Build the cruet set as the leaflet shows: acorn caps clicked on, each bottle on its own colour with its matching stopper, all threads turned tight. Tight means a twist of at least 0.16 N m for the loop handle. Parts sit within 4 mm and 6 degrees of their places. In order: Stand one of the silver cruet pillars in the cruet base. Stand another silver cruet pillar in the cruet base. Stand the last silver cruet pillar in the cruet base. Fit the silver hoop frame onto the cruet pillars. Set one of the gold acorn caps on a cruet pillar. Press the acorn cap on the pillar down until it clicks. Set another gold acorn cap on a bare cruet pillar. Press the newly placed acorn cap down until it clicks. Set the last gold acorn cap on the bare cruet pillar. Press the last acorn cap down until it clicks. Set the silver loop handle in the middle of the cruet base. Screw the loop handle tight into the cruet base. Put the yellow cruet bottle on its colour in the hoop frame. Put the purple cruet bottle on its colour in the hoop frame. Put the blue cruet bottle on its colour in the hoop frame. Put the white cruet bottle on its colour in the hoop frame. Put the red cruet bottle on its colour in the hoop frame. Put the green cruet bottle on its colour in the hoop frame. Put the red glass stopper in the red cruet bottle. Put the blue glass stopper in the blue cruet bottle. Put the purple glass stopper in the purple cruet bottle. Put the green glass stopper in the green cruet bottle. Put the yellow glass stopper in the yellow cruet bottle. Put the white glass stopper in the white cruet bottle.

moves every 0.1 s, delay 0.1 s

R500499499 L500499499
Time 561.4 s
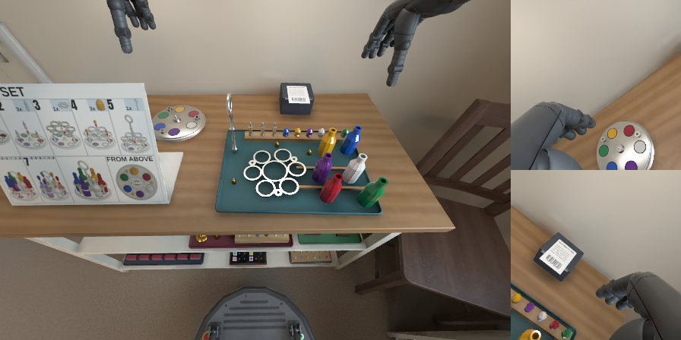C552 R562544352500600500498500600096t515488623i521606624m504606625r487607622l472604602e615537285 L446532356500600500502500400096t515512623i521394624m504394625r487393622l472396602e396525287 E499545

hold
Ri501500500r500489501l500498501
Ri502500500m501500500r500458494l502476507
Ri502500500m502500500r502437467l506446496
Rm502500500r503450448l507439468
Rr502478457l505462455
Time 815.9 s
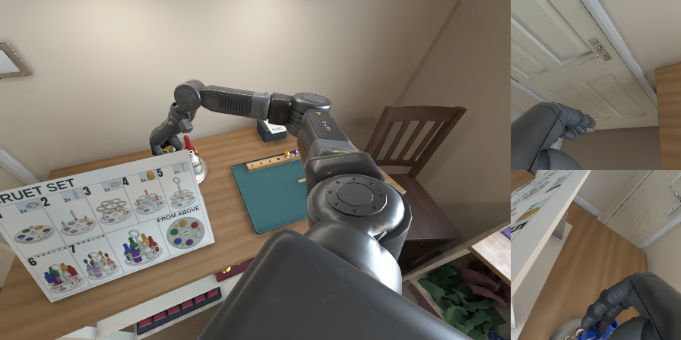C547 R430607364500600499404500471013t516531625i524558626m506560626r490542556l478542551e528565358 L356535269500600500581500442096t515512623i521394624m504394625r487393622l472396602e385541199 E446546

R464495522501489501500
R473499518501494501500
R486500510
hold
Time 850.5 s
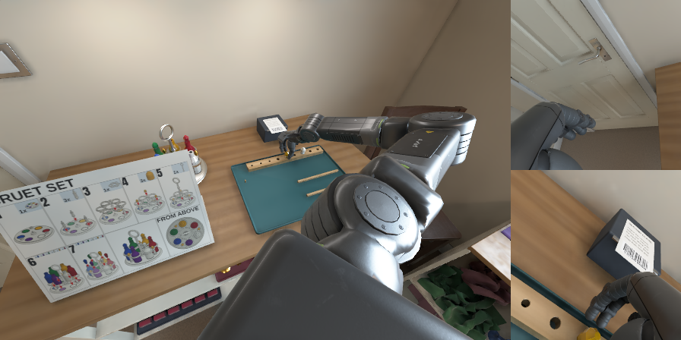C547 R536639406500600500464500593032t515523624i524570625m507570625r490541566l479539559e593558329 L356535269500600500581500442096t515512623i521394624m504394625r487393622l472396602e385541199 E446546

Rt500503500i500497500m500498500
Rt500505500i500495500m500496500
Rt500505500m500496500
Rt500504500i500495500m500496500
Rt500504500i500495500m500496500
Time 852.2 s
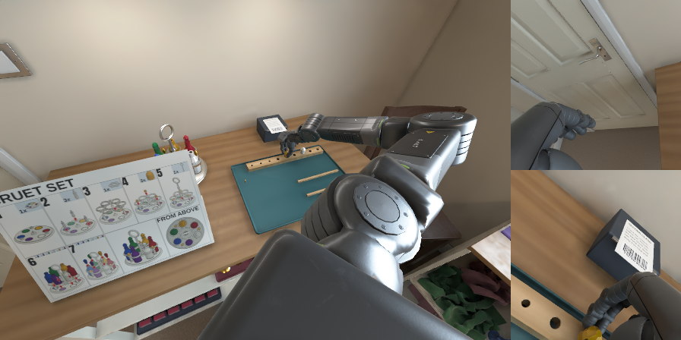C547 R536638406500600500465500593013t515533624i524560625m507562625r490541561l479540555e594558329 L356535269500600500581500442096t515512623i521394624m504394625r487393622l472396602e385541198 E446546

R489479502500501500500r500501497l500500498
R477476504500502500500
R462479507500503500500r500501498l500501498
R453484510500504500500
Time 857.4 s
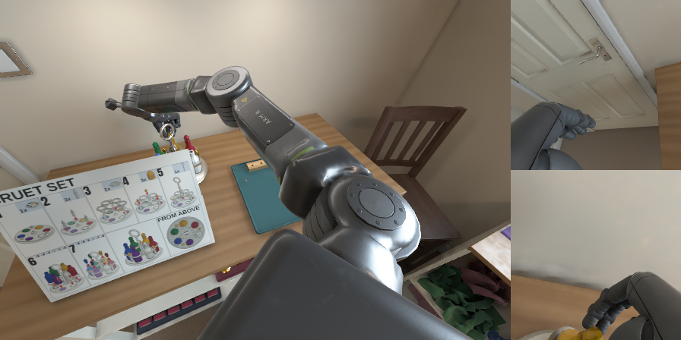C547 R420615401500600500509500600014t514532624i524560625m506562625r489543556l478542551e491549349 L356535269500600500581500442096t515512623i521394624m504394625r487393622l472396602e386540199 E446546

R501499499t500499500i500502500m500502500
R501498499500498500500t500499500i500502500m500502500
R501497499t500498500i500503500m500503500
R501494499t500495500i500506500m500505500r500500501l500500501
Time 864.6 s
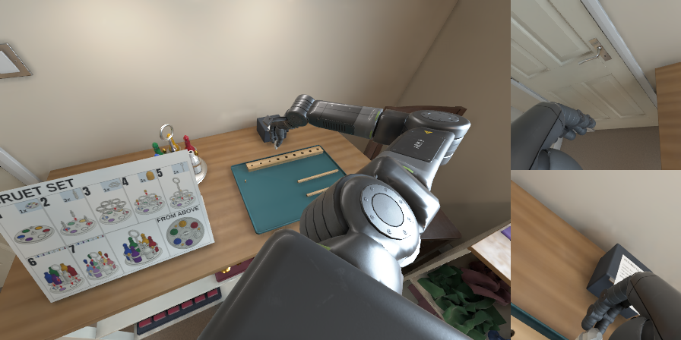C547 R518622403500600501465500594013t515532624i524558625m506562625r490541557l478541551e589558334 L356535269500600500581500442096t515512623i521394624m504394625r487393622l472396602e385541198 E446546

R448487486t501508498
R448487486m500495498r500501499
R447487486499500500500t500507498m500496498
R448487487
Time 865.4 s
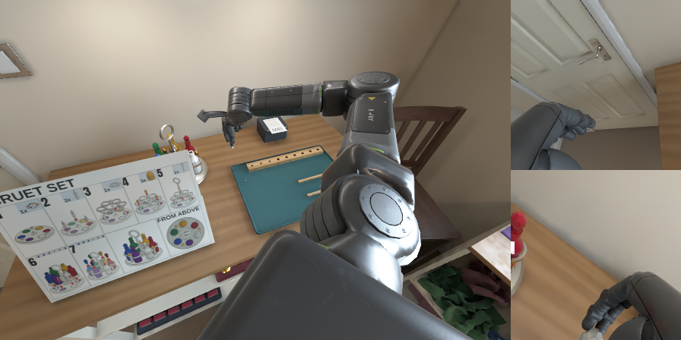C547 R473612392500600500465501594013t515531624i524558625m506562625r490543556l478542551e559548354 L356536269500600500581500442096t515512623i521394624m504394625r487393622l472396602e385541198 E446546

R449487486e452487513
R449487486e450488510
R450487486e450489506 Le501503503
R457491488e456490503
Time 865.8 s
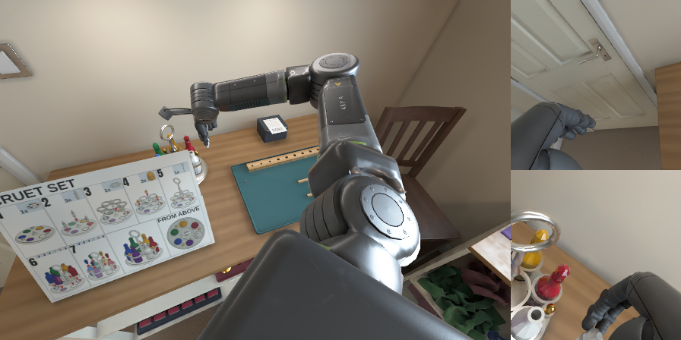C547 R452608387500600499465501594013t515531624i524558625m506562625r490543556l478542551e538542358 L356536269500600500581500442096t515512623i521394624m504394625r487393622l472396602e385541199 E446546

R466496490
R481497494
hold
R501498499
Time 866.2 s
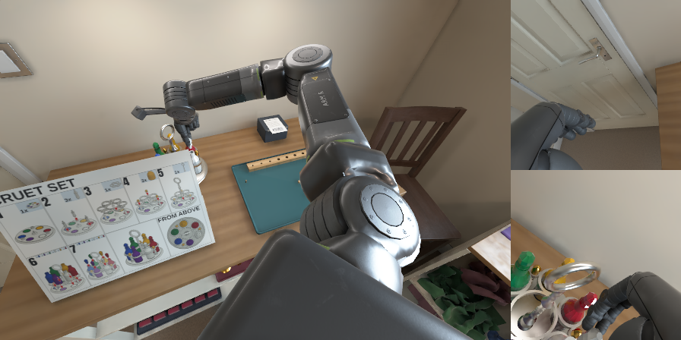C547 R443607384501600499465501594013t515531624i524558625m506562625r490543556l478542551e530540358 L356536269500600500581500442096t515512623i521394624m504394625r487393622l472396602e386541199 E446546

hold
hold
hold
R500500499
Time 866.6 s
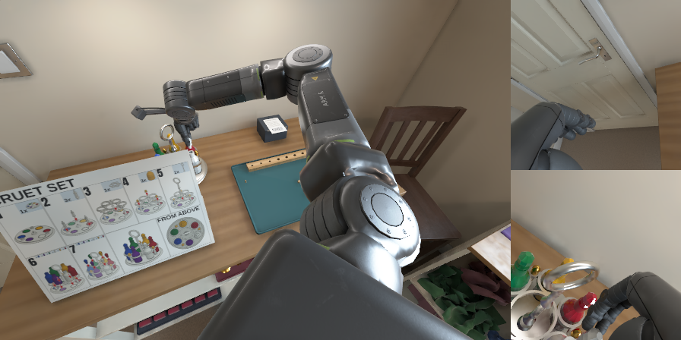C547 R443607384500600500465501594013t515531624i524558625m506562625r490543556l478542551e529540358 L356535269500600500581500442096t515512623i521394624m504394625r487393622l472396602e385541199 E446546

R500502499
R500504498
R500505498
R500505498
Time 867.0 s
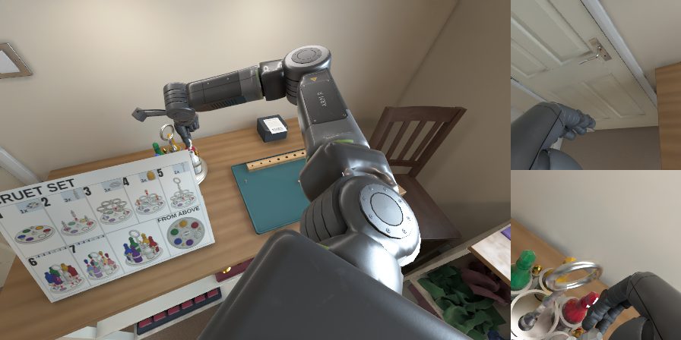C547 R442608384500600500465501594013t515531624i524558625m506562625r490543556l478542551e529541359 L356535269500600500581500442096t515512623i521394624m504394625r487393622l472396602e385541199 E446546

R499505498
R499504498
R500504499
R501504500
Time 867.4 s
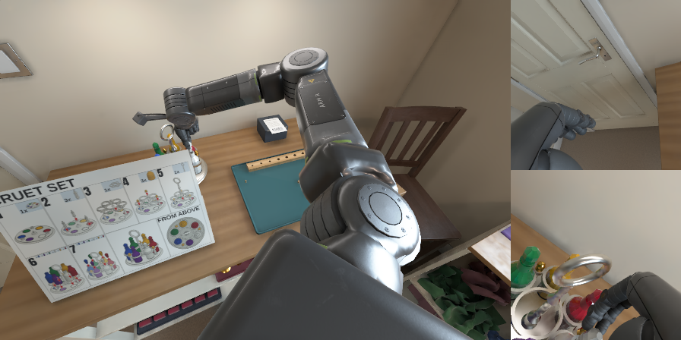C547 R442611384500600500465501594013t515531624i524558625m506562625r490543556l478542551e528542359 L356535269500600500581500442096t515512623i521394624m504394625r487393622l472396602e385541199 E446546

R501504500
R501504500
R501504499
R500503498
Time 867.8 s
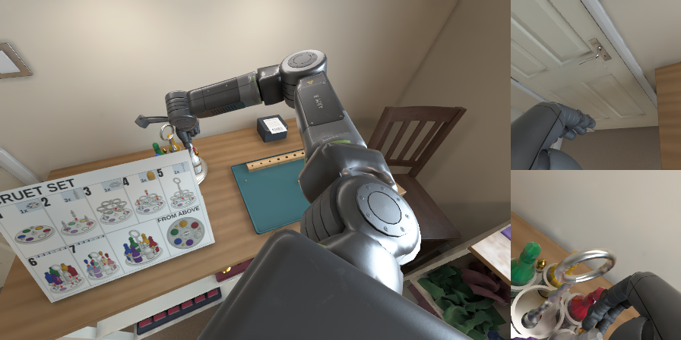C547 R442613384500600499465501594013t515531624i524558625m506562625r490543556l478542551e528543359 L356535269500600500581500442096t515512623i521394624m504394625r487393622l472396602e385541199 E446546

R500503498
R500504499
R501504499
Rt499507498i500498499m500495498r499500501
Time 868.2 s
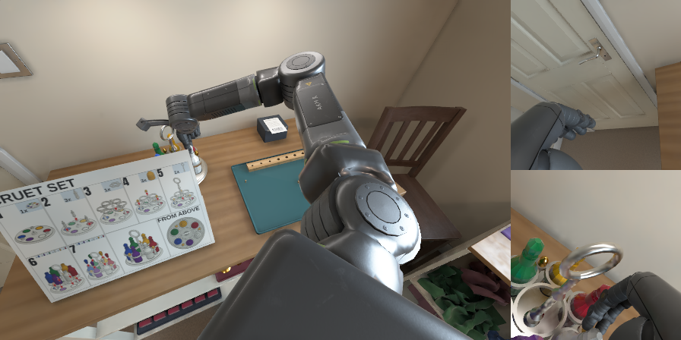C547 R442615384500600500465500594013t515531624i524558625m506562625r490543556l478542551e527544359 L356535269500600500581500442096t515512623i521394624m504394625r487393622l472396602e385541199 E446546

hold
R500499499t500509498
Ri499497500r500501499
hold
Rm500494498
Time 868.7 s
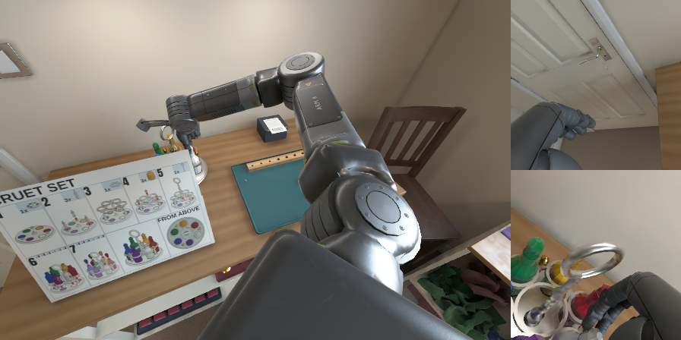C547 R442615384500600500465501594013t515531624i524558625m506562625r490543556l478542551e527544359 L356536269500600500581500442096t515512623i521394624m504394625r487393622l472396602e385541199 E446546

R501499499
hold
Rt500505499i500498500m500497499
R501499499500499500500t500501500i500499500m500499500
R501499499500498500500t500499500i500501500m500501500
Rt500499500i500502500m500502500
R500498499501499500500t500498500i500503500m500502500
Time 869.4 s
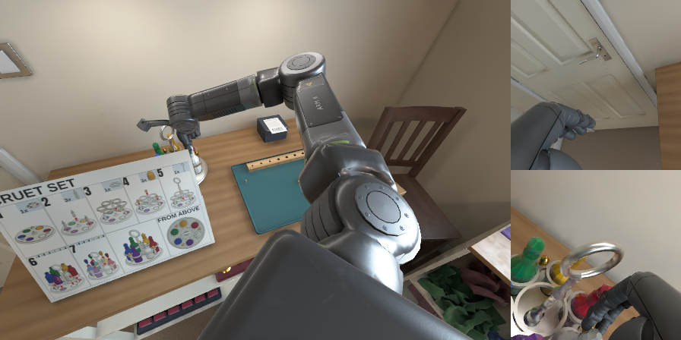C547 R442615384500600499464501593016t515530625i524558626m506563625r490543556l478542551e528544359 L356536269500600500581500442096t515512623i521394624m504394625r487393622l472396602e385541199 E446546

R500497499t500498500i500503500m500503500
R501491499t500493500i500510500m500507500r500498502l501499502
R502477501t500489500i500515500m500513500r500499504l500499503
R506467504500497500500t500490499i500514499r500498507l501498506
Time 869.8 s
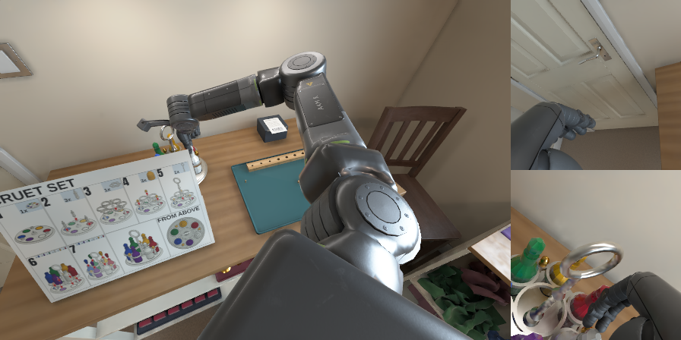C547 R443613384500600500463500593027t515525625i524566626m506568625r490542557l478541552e529543359 L356536269500600500581500442096t515512623i521394624m504394625r487393622l472396602e386541199 E446546

R511464509500492500500m500506500
R515469512500487500500t500497500i500503500r500500503l500500503
R515476514500484500500r500500502l500500502
R515482514500483500500r500500502
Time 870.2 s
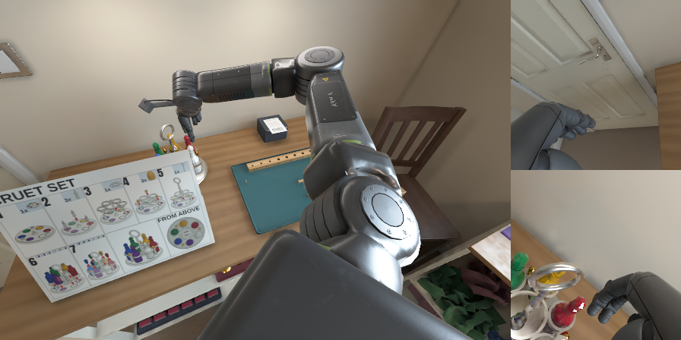C547 R447600389501600500451500587045t514517624i524577625m506577625r490541563l478540557e539541358 L356535269500600500581500442096t515512623i521394624m504394625r487393622l472396602e385541199 E446546

R515486514500482500500r500499503l501499502
R515487513500482500500r500500502l501500501e521500496
R516486514500482500500r500499501l501500501e519500496
R517485515500483500500e515502497
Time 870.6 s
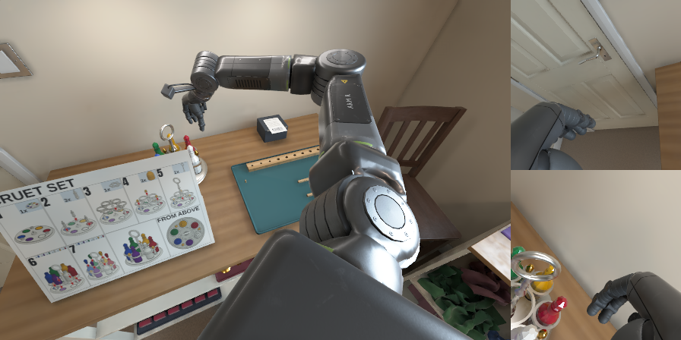C547 R453594395500600500430500571045t515516625i524577626m506577625r490541566l479539559e548541357 L356535269500600500581500442096t515512623i521394624m504394625r487393622l472396602e385541199 E446546

R518485517500487501500e513501497
R517488515500491500500e509502498
R509492507501495500500e504501499
hold
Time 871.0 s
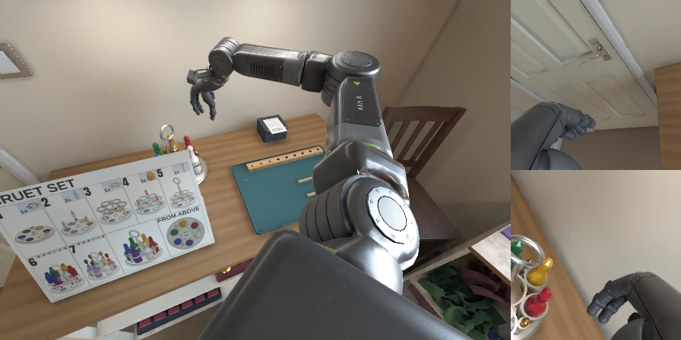C547 R460589402500600500419500558045t515516625i524577626m506577625r490540566l479539559e551542356 L356536269500600500581500442096t515512623i521394624m504394625r487393622l472396602e385542199 E446546

hold
hold
hold
hold
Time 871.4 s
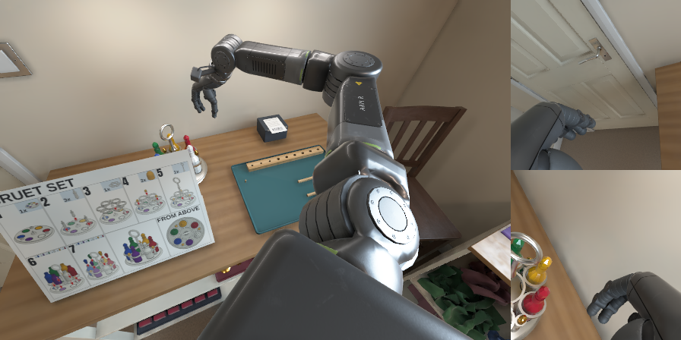C547 R460589402500600501418500558045t515516625i524577626m506577625r490540566l479539559e552542356 L356535269500600500581500442096t515512623i521394624m504394625r487393622l472396602e385541199 E446546

R501499498
hold
R501499498
hold
hold
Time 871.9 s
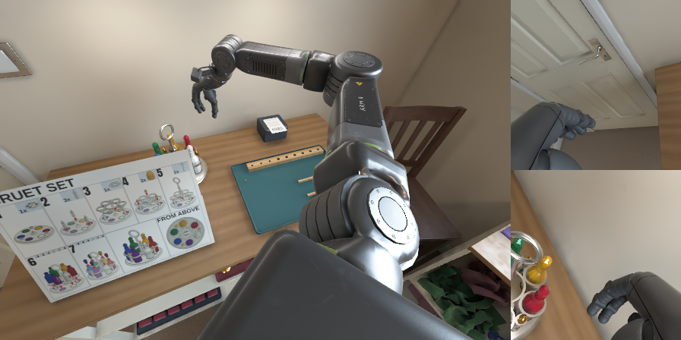C547 R460589402500600501418500558045t515516625i524577626m506577625r490540566l479539559e552542356 L356535269500600500581500442096t515512623i521394624m504394625r487393622l472396602e385541199 E446546

hold
hold
hold
hold
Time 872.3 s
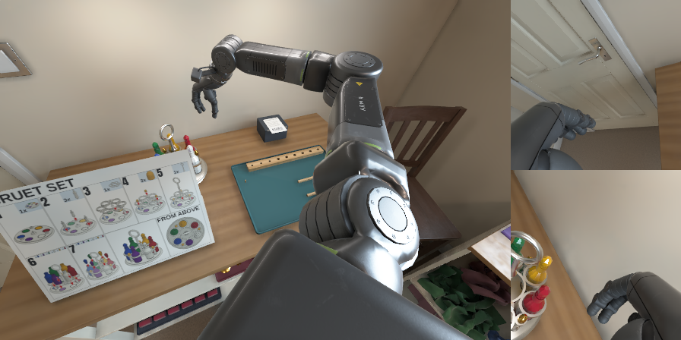C547 R460589402500600501418500558045t515516625i524577626m506577625r490540566l479539559e552542356 L356535269500600500581500442096t515512623i521394624m504394625r487393622l472396602e385541199 E446546

done
